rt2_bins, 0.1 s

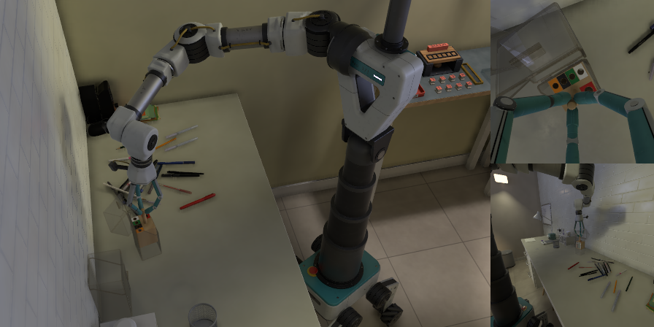R 630 -317 203, 12 -3 -99, -96 -27 -11, 7, tips 0 -8 200, 7 5 200, -11 7 200. Base. Camera 1093 722 1554, -44 -53 -72, -77 64 0

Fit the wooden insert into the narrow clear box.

0 128 128 117 128 128 128 255 128 128 128 128 128 128 128 128 128 128 128 128
